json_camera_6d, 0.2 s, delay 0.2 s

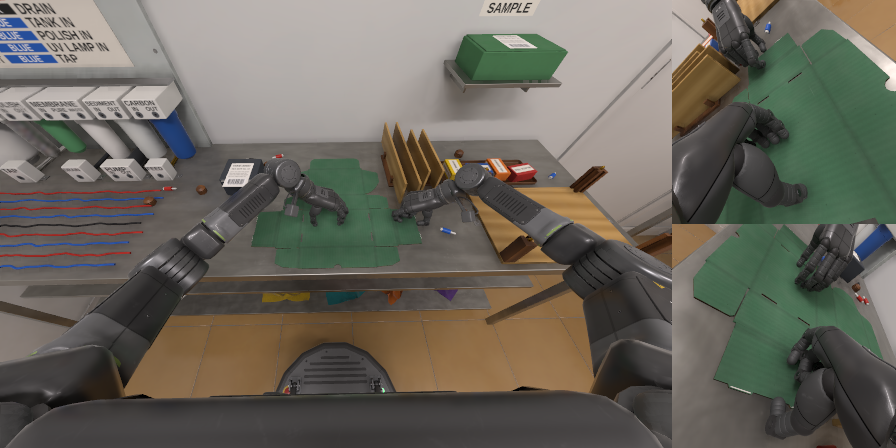R 230 -1 717, -6 58 81, -99 -15 4, 28, tips 15 16 108, 16 74 107, 6 44 74, -10 40 66, -21 39 59. L -24 -7 699, 1 59 81, -99 9 -6, 60, tips 15 -6 125, 21 -81 125, 4 -82 125, -12 -84 122, -27 -86 109. Base. Head -1 51. Camera 575, 0 -60 -80
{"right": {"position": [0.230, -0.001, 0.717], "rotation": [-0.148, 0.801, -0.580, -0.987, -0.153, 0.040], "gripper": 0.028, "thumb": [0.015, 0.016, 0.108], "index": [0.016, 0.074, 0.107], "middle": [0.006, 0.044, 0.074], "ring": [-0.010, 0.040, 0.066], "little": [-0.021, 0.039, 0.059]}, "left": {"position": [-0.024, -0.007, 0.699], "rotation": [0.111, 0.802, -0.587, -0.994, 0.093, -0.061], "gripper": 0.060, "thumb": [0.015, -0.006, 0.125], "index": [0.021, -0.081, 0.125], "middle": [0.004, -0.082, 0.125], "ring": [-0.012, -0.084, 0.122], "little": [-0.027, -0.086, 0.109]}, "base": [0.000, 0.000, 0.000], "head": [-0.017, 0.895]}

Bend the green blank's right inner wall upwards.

{"right": {"position": [0.221, -0.012, 0.701], "rotation": [-0.147, 0.799, -0.583, -0.987, -0.157, 0.034], "gripper": 0.014, "thumb": [0.016, 0.021, 0.106], "index": [0.016, 0.074, 0.108], "middle": [0.006, 0.044, 0.075], "ring": [-0.010, 0.040, 0.066], "little": [-0.021, 0.039, 0.060]}, "left": {"position": [-0.025, 0.004, 0.710], "rotation": [0.110, 0.797, -0.594, -0.994, 0.097, -0.054], "gripper": 0.045, "thumb": [0.015, -0.021, 0.124], "index": [0.021, -0.076, 0.125], "middle": [0.004, -0.079, 0.125], "ring": [-0.012, -0.084, 0.122], "little": [-0.027, -0.086, 0.109]}, "base": [0.000, 0.000, 0.001], "head": [-0.017, 0.895]}
